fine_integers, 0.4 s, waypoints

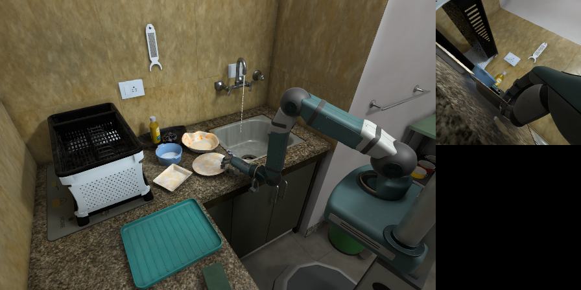R 609 187 24, 73 23 -64, 61 19 77, 0, tips 16 44 120, 20 58 123, 4 59 122. Base. Camera -20 775 762, 62 -54 -57, -65 -76 1
60948,18730,2438,14637,19865,9297,0,1639,4398,11971,2028,5781,12260,432,5942,12244,0,0,0

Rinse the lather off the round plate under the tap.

60872,18667,2381,14686,19860,9240,0,2017,6945,10593,1989,3777,11357,428,4934,11947,1,0,5
